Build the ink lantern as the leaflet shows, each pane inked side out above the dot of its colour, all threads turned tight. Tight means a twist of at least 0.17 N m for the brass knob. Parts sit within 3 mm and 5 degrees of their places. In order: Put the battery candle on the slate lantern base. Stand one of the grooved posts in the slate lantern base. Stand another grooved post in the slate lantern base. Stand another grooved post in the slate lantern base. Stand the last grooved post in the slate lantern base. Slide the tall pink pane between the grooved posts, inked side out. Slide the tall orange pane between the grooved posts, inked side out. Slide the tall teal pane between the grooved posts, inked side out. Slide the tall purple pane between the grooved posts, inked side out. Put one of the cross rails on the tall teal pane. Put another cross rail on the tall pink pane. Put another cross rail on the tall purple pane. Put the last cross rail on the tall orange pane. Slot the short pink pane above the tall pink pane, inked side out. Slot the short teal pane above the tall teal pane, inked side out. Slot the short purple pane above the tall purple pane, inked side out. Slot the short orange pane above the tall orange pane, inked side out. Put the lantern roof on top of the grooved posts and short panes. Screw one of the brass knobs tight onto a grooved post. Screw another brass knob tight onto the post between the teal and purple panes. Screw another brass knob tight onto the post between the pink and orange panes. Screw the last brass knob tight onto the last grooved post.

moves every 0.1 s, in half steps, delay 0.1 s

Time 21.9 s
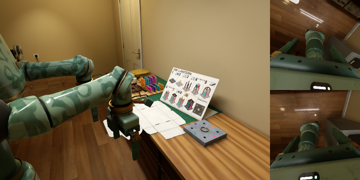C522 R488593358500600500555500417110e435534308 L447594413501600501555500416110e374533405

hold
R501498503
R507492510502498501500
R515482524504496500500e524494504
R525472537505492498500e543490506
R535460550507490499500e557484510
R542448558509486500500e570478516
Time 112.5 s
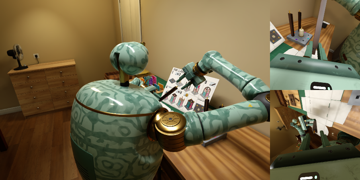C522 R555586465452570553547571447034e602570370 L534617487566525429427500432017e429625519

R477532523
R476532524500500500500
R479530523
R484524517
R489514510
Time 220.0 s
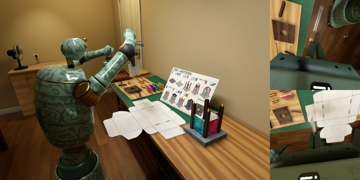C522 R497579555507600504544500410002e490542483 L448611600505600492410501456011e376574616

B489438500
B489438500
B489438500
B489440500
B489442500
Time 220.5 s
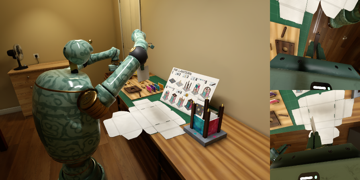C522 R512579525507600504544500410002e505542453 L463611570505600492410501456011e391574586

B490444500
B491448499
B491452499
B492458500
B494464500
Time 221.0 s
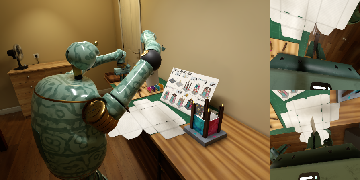C522 R524579501507600504544500410002e517542428 L475611545505600492410501457011e403574562

B495471500
B496479500
B497486500
hold
B501496500
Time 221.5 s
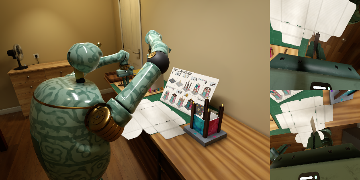C522 R529579491507600504544500410002e521542419 L480611536505600492410501457011e408574553

B504494500
B507490500
B510486500
L501498498 B513481500
B515477500
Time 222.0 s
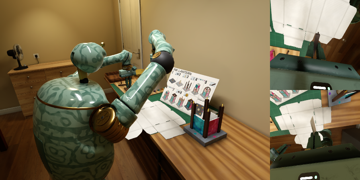C522 R537579489507600504544500410002e528542417 L488611534505600492410501457011e415574550

B517474499
B519471499
B521468500
B522467500
B523466500
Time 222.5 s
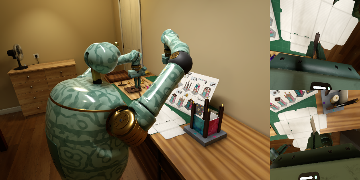C522 R553579483507600504544500410002e546542410 L505611527505600492410501457011e433574544

B523466499
B522467499
B521467500
B520469500
B519472500
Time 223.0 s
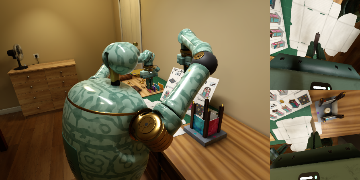C522 R573579475507600504544500410002e566542403 L525611520505600492410501457011e453574537

B516476499
B514479499
B511483500
B508488500
B505492500
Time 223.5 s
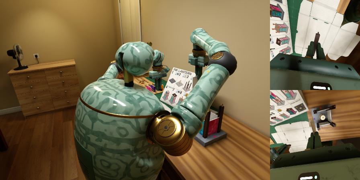C522 R585580471507600504544500410002e577542398 L537611516505600492410501457011e464574533

hold
hold
hold
hold
hold
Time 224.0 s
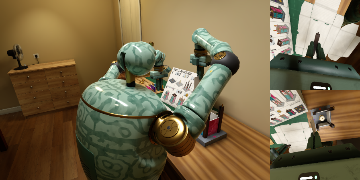C522 R586579470507600504544500410002e578542398 L537611516505600492410501457011e465574532

R507536494
R510568491
R512564492
R507536494
R499514497
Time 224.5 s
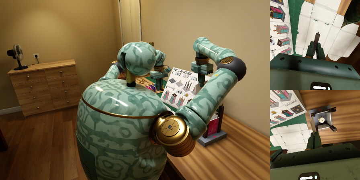C522 R588591469507600504544500410002e584547396 L537611516505600492410501457011e465574532

hold
R498500499
hold
hold
R501502498501500498500
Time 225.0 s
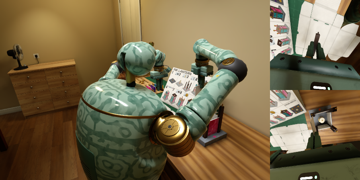C522 R588592469507600504544500410002e584547395 L537611516505600492410501457011e465574532

R501506498
R500508500
R498508499
R496508498
R495506496
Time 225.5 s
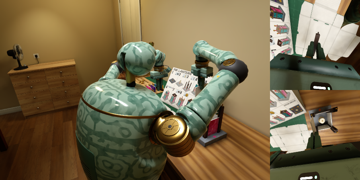C522 R588594469508600504544500410002e585548395 L537611516505600492410501457011e465574532

R497506497
R498508499
hold
hold
hold
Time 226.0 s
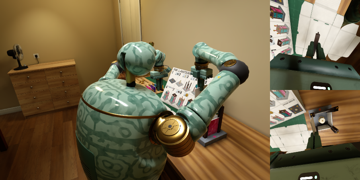C522 R588596469508600504544500410002e586549395 L537611516505600492410501457011e465574532

R502500501498500505500
R507506503495500511500
R507522503493500510500
R506538501495500506500
R503558499
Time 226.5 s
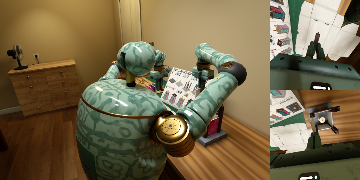C522 R589601470501600500544499410002e586552398 L537611516505600492410501457011e465574532

R500574500
R500582500
R500582500
R499582497
R499578497
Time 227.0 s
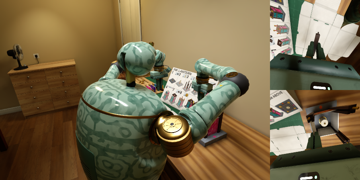C522 R589624470501600500544499410002e591564398 L537611516505600492410501457011e465574532

R501572498
R500560500
R498542499
R501520498
R501506498
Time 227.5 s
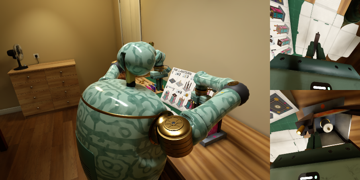C522 R589636470501600500544499410002e593571398 L537611516505600492410501457011e465574532

hold
hold
R500500500500500500513
hold
hold
hold
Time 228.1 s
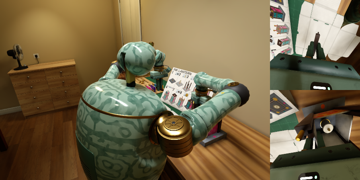C522 R590636470501600500544500410015e593572398 L537611516505600492410501457011e465574532

R498478499501500498506
R500446500
R501414498
R499394497500498500500
R505400489499486502500 L513494480
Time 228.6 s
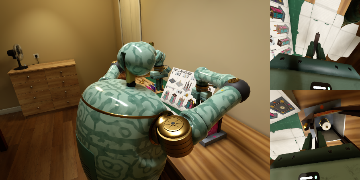C522 R590623470501600500544500410021e591563397 L537611516505600492410501457011e465574532

R512428477499470502500 L539486447
R524464460500450500500 L563480418
R532498447500430500500 L574478402
R536518439500420500500 L576476398
R536524435500416500500 L576474398
